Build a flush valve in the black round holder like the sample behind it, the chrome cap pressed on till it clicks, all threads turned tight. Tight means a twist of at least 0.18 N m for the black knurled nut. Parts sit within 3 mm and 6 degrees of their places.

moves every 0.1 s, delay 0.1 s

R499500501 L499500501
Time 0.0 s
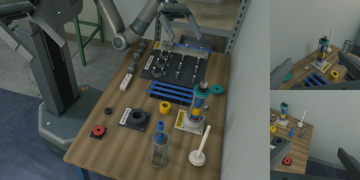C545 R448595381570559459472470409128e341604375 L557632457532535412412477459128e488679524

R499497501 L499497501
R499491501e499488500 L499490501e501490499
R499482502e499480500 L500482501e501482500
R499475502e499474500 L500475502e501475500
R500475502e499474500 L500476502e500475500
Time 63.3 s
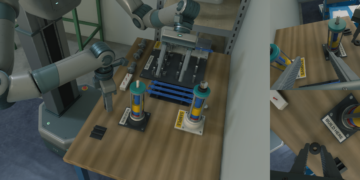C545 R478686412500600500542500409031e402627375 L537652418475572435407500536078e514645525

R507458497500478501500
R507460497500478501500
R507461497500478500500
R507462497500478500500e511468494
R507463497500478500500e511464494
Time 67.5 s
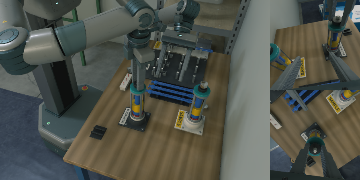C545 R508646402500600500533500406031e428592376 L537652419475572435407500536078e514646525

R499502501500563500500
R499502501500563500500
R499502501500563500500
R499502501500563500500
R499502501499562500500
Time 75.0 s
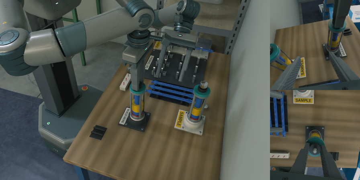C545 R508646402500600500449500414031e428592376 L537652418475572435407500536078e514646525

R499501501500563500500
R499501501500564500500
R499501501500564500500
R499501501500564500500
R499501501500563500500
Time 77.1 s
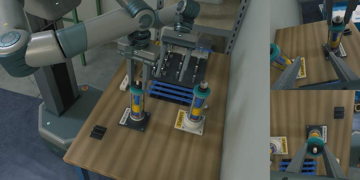C545 R508646402500600500407500537042e429593376 L537652418475572435407500536078e514646525

R499500501500437499500
R500500501500436499500
R499501500500436500500
R500501500500436500500
R500500501500437500500
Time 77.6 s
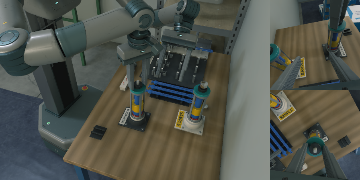C545 R508646402500600500418500442042e428592376 L537652418475572435407500536078e514645525

R499500501500437500500
R499500501500436500500
R499500501500436500500
R500500501500436500500
R499500501500437500500
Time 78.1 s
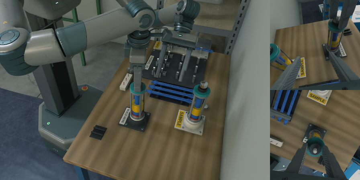C545 R508646402500600500505500400042e429592376 L537652418475572435407500536078e514645525

R499500501500437500500
R499500501500436500500e501495500
R499500501500436500500
R499500501500436500500
R499501501501437500500
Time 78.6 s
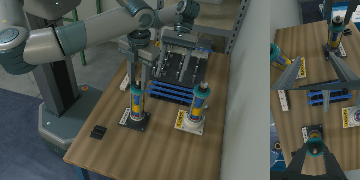C545 R508646402500600499587500450042e428591376 L537652418475572435407500536078e514646525

R499500501500437500500
R499501500500437501500
R500500501500436500500
R500500501500436500500
R499500501500436500500
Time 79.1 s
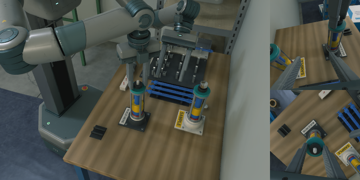C545 R508646402500600500589500546042e428591376 L537652418475572435407500536078e514646525

R499501501500437500500
R499501501500439500500
R499500501500450500500
R499500501499465500485e500497500
hold
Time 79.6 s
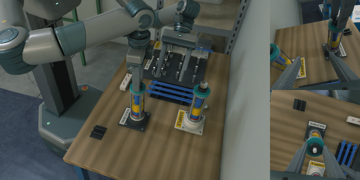C545 R508646402500600500514500599042e428591376 L537652418475572435407500536078e514646525

R500500501500497500500
R500500500500514500500
R500500500500528500500
R499500501500544500494
R499500501499555500500
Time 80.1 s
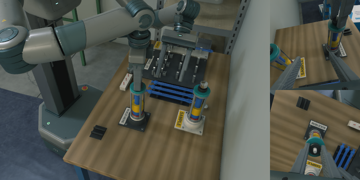C545 R508646402500600500515500599030e428590376 L537652418475572435407500536078e514646525

R499500501499561500500
R499500501500563500500
R499500501500564500500e500498500
R499500501500564500500
R499500501500564500500
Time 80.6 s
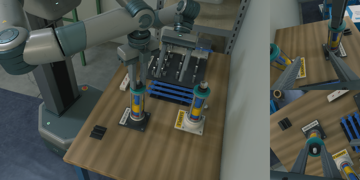C545 R508646402500600500588500547030e428591376 L537652418475572435407500536078e514646525

R499500501500563500500
R499500501500563500500
R499500501500564500500
R499500501500564500500
R499500501500564500500
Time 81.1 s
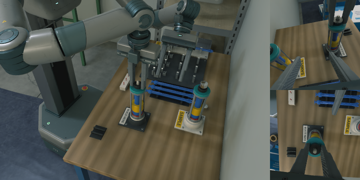C545 R508646402500600500588500452030e428591376 L537652418475572435407500536078e514645525

R499500501500564500500
R499500501500564500500e500499500
R499500501500563500500
R499500501500563500500
R499500501500564500500
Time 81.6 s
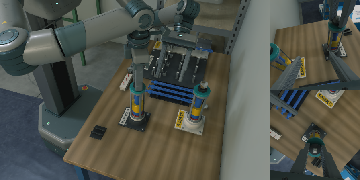C545 R508646402500600500506500400030e428592376 L537652418475572435407500536078e514646525

R499500501500564500500
R499500501500564500500
R499500501500564500500
R500500501500564500500
R500500501500563500500e502500501
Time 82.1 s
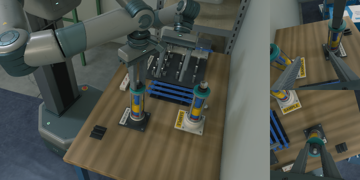C545 R508646402500600500419500441030e428593376 L537652418475572435407500536078e514646525

R500500501500563500500
R499500501500564500500
R499500501500564500500
R499500501500562500500
R499500501500553500500
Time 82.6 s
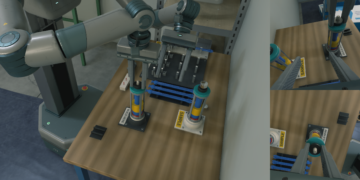C545 R508647402500600500407500536030e428593376 L537652418475572435407500536078e514645525

R499500501499540500500
R499500501499524500500e501496500
hold
R499500501500503500500
hold
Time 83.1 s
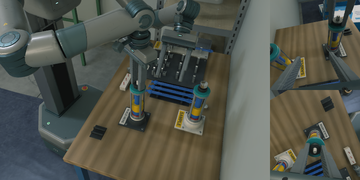C545 R508647402500600500441500581030e429593376 L537652418475572435407500536078e514645525

hold
R500500501500497500511
R500500501500492500500
R500500501500480500500
R499501501500466500500
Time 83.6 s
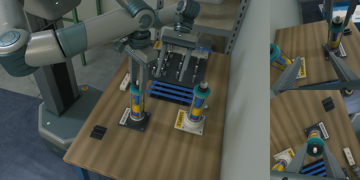C545 R508646402500600500436500577041e429593376 L537652418475572435407500536078e514645525

R499501501500452500500
R499500501500442500500
R499500501500437500500
R499500501500435500500
R499500501500434500500
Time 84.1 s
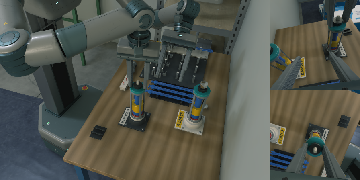C545 R508647402500600500400500506041e429593376 L537652418475572435407500536078e514645525

R499500500500434500500
R500500500500434500500
R500501501500435500500
R500501501500435500500
R499500501500435500500
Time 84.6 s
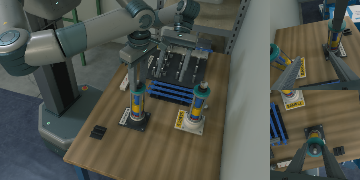C545 R508647402500600500444500417041e429593376 L537652418475572435407500536078e514645525

R499500501500434500500
R499500501500434500500e501494500
R499500501500434500500
R499500500500435500500
R499501501501435500500
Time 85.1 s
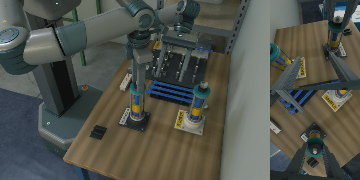C545 R508647402500600499542499409041e428591376 L537652418475572435407500536078e514646525

R499500501501435500500
R499500501500434500500
R499500501500434500500
R499501501500434500500
R499501501500435500500
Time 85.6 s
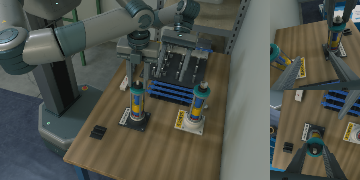C545 R508646402500600500599500489041e428591376 L537652418475572435407500536078e514646525

R500501501500435500500
R500500501499435500500
R499500501499434500500
R499500501500434500500
R499500500500434501500e500495500
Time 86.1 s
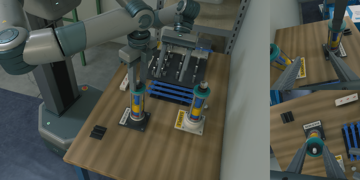C545 R508647403500600500560500580041e428591376 L537652418475572435407500536078e514646525

R499500500500437500500
R500500501500449500500
R499500501500464500484
hold
R499500501499497500500
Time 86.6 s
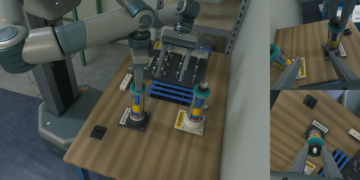C545 R508647402500600500484500599030e428590376 L537652418475572435407500536078e514646525

R499500501499514500500
R500500501500529500500
R500500500500544500493
R500500500500555500500
R499500501499562500504
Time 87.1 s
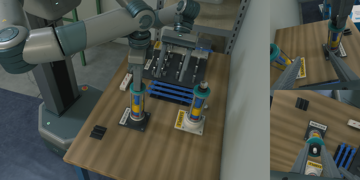C545 R508647402500600500522500598030e428590376 L537652418475572435407500536078e514646525

R499500501499564500500
R499500501499564500500
R499500501499564500500
R499500501499564500500e500497500
R499500501499564500500
